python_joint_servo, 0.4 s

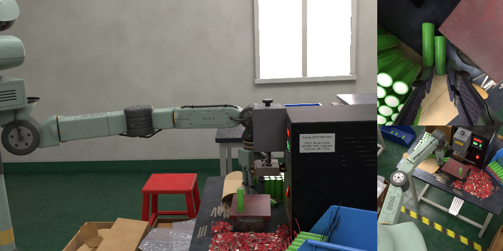R joints 20 91 89 37 -90 -91 -140, 775 -445 29, 0 -1 -100, -99 12 0, 24. Torso joints 585. Camera -159 -1353 529, 59 78 -21, 79 -61 -6
arm.servo_j([0.357, 1.595, 1.551, 0.644, -1.572, -1.595, -2.449])
arm.gripper.move(0.024)
torso.move(0.585)

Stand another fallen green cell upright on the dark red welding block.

arm.servo_j([0.356, 1.588, 1.551, 0.648, -1.566, -1.589, -2.451])
